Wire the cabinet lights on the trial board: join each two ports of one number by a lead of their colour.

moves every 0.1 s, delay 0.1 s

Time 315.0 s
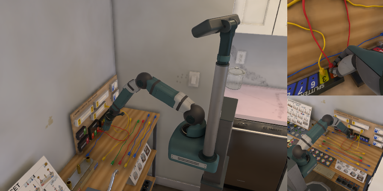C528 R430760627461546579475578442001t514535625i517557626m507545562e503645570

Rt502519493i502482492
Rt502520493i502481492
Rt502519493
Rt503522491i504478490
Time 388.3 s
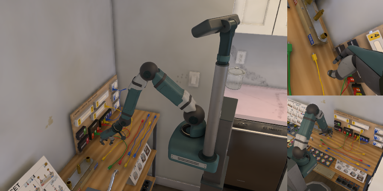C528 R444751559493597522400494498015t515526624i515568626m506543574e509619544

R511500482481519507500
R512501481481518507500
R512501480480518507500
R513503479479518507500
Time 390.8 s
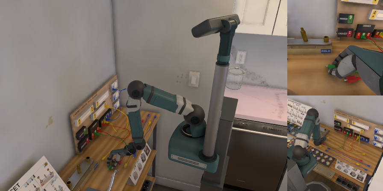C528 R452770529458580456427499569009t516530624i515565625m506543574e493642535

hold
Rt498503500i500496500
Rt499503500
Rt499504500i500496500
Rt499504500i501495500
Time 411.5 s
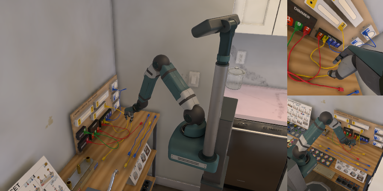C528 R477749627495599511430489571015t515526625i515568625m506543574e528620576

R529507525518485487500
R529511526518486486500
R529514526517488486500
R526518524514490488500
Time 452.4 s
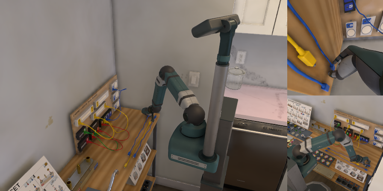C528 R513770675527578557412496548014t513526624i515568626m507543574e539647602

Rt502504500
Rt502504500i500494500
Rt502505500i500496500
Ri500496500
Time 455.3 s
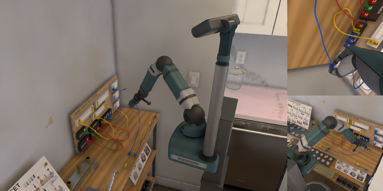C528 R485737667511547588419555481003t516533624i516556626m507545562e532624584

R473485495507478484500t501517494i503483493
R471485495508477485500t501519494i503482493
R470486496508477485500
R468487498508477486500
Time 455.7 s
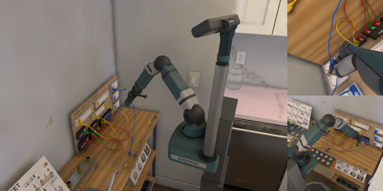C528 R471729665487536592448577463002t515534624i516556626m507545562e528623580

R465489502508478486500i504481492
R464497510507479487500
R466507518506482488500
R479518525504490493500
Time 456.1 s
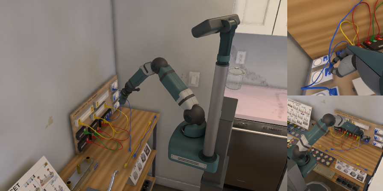C528 R455726668465531588478589460000t512536624i525555626m507545562e522631582

R494524527502499498500t508515495i495482492
R502522522
R504515514500502500500t512514495i498482492
R503507507t511515495i503485494
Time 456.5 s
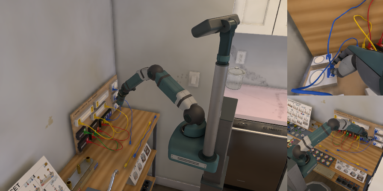C528 R452735679463531587484591461001t511534624i516556626m507545562e520642588

Rt507510497i500490496
Rt501509498
R500500500
hold
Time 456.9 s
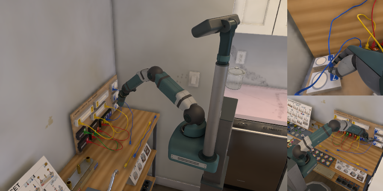C528 R453736680463531588484591461002t517533625i516557626m507545562e520642588

hold
hold
hold
R500501500502497499500
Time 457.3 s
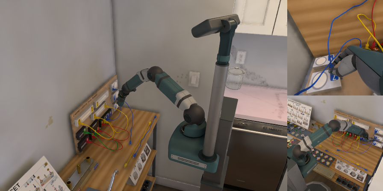C528 R453736680463531588483591461003t515533625i516556626m507545562e520642588

R500502500504494497500
R500502500504493496500
R499502500503493496500
R499501500502496497500
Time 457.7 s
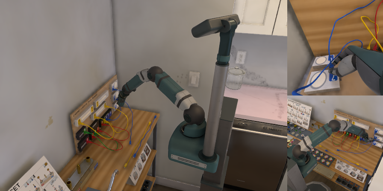C528 R452737680459529586489593464003t515533625i516556626m507545562e520643588

hold
R501500500
hold
R500500500
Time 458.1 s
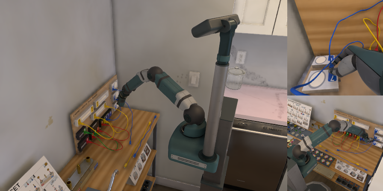C528 R452737680456529585493593465003t515533625i516556626m507545562e520643589

hold
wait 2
R498500501500500500500
R495500502
R495500502
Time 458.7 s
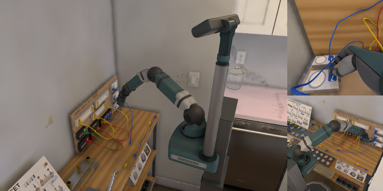C528 R451737680456529585493593465003t515533625i516556626m507545562e520644589

R496500501
R495499501t502510497i501490497
R495499502500500500500
R494499502t502512496i502488496
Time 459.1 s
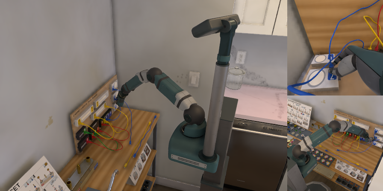C528 R449737681456529585493593465002t516534625i516557626m507545562e519645589

R495499502t501510497i502489496
R496499502500500500500t500510497i502488496
Rt500512496i503486495
Rt500514496i503484495
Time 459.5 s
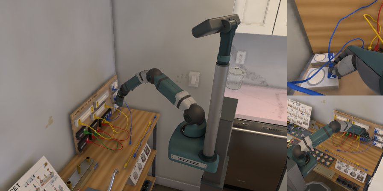C528 R448737681456529585493593464002t517534624i517557626m507545562e518646589

Rt500515495i503482493
Rt500517494i502480492
Rt500519493i502479491
hold
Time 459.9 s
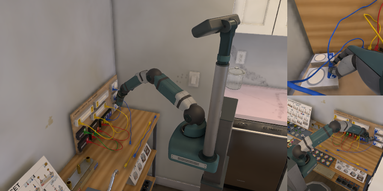C528 R448737681456529585493593464001t517534624i516556626m507545562e518646589

hold
R497499501t501522492i504476490
R496499501t502529488i506470485
R494499502t502529487i506469484
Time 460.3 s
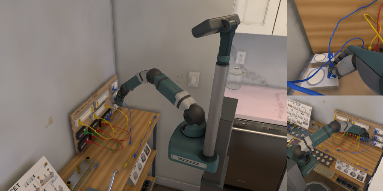C528 R448737681456529585493593464001t517534624i517556626m507545562e518646589

R493499503499500500500t502530487
R492498503
R491498504500500501500t502529487
hold
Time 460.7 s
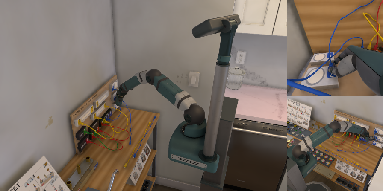C528 R447737681456531584493593463000t517535624i517556626m507545562e518648589

hold
R497499501
R500500500
R500500500
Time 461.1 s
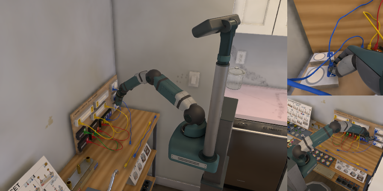C528 R447737681456530585493593463000t518535624i516556626m507545562e518648589

hold
Rt500528488i506468483
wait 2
R499500500t500515495i503483493
Rt501500500i501500500
Rt500498500i500502500
Rt500496500i499504500
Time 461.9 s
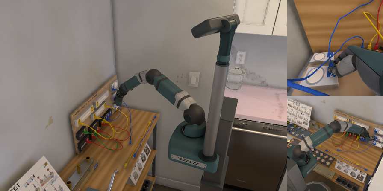C528 R447737681456530585493593464003t518533625i517558627m507545562e518648589

R500500500500500500500t499491500i498511499m500500502
Rt498489500i499512499m500497504
Rt497490499i499507499m500500505
Rt497493499m500500506
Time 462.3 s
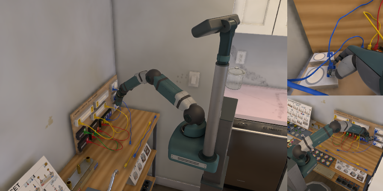C528 R447737681456530585493593463014t517526625i515567626m507544564e518647589

Ri500499500m500500506
Rt497497500m500500502
Rt497498500m500500502
Rt497499501m499500502
Rt497500501
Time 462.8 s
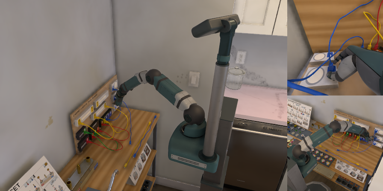C528 R447737681456530585492593464020t516520624i515568625m506543572e518647589

Rt497501501m500500502
Rm500500502
Rt497501500
Rt497501500
hold
Rt497502500
hold
R502500497
R507498491
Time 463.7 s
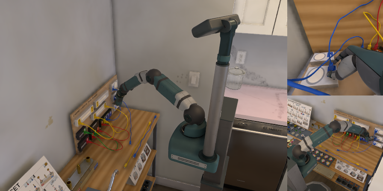C528 R447737681456529585492593464018t515523625i515568625m506543574e518647589

R513495483499501501500t500502500
R519491474498504503500t502502500
R523490468495509506500
R525490464492514509500
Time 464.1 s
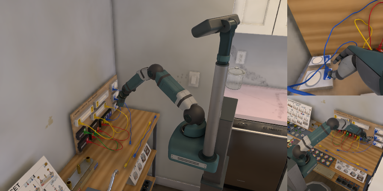C528 R454733670460530587485591462016t514525625i515568625m506543574e521634584

R524491461491517511500
R523493461490518513500
R521496462489519513500
R518500463488519513500
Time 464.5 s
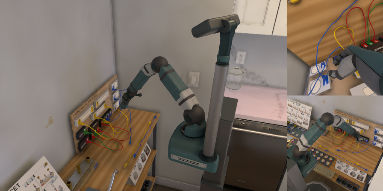C528 R464731655475535590461582457015t515525625i515568625m506543574e525624577

R515503463488519514500
R513506463488519514500
R512508464487519514500
R510511464487519514500
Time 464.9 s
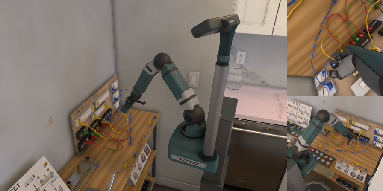C528 R471733637494549587430560461015t515525625i515568625m506543574e528615569

R508512465487518514500
R507512465487518514500
R507513464486518514500
R507515463486518514500
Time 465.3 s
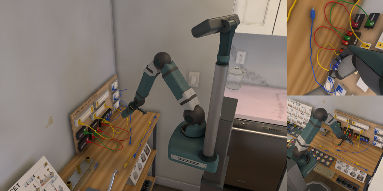C528 R475739622503565576411536473015t515525625i515568625m506543574e527613566

R507516463486517514500
R507517463485517513500
R507519462485516513500
R508522461485515513500
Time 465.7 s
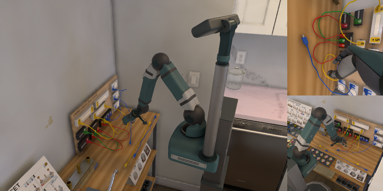C528 R478747605505581559401512492015t515525625i515568625m506543574e524615564

R508524464486513511500
R506526470488510509500
R504526477491507507500
R502522486495504504500
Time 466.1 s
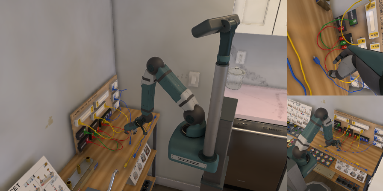C528 R480758591501590544400497508015t515525625i515568625m506543574e516622565

R500515493
R500507497
hold
R500500500500500500500
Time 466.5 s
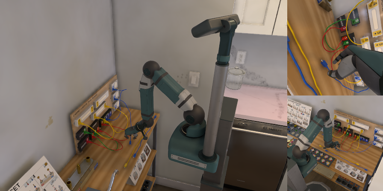C528 R481762589500591542400496509015t515525625i515568625m506543574e513626566

hold
hold
R498505495500499500500t501501500i500499500
R497510491500498500500t501507499i501494499m500500499
R497513492500498500500t500503500i500497500m500501500
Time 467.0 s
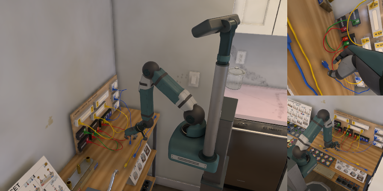C528 R480765588500591542400496507013t515527624i516567625m506543574e511628566

R498513494500498500500t501508498i501492498m500500499
R499512496t500499500i499501500m500500501
R499508498
R500504500
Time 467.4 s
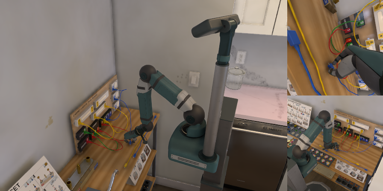C528 R479769586499591542400496506007t516531624i516563625m506543574e508632566

hold
Rt500498501
Rt500497501
R500501500499501500500t500501501i500497501
R500500501496504501500t501505499i501494499m500500499
